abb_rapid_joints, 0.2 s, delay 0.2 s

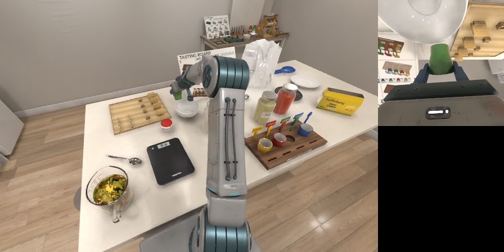R joints 28 40 17 83 22 18 134, 775 -150 141, 70 9 -71, -14 99 -2, 57. Torso joints 537. Base. Head -24 44. Camera -1 116 643, 66 -29 -69, -41 -91 0
MoveAbsJ [28.1,39.5,17.4,83.4,22.4,18.3,133.9], vmax, fine, tool0;
g_MoveTo 56.9;
Set_torso [537.5];
Set_base [0.0,0.0,0.0];
Set_head [-24.0,44.0];

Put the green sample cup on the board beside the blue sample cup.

MoveAbsJ [43.2,35.6,23.1,88.4,26.2,24.9,124.3], vmax, fine, tool0;
g_MoveTo 46.9;
Set_base [0.0,-0.2,0.0];
